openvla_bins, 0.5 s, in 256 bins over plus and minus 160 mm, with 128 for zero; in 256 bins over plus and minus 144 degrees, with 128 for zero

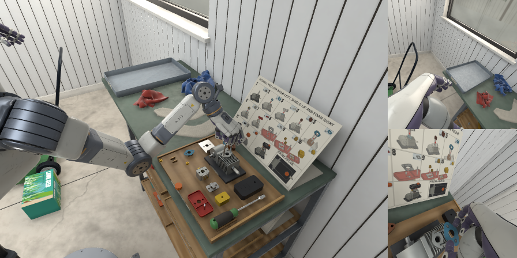R 129 53 864, 1 78 63, 87 30 -39, 17, tips 17 24 106, 18 67 108, 6 44 67, -10 41 60, -21 40 55. L -705 -350 911, 76 45 46, 19 53 -82, 96, tips 15 12 123, 21 -106 124, 4 -106 125, -13 -107 122, -28 -104 102. Camera 739, 0 -78 -63

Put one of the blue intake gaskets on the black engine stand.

128 129 129 128 128 128 5 128 129 128 128 126 127 128 129 126 127 129 127 127 129 126 128 128 128 128 128 128 255 128 128 128 128 128 128 128 128 128 128 128 128 128 128 128
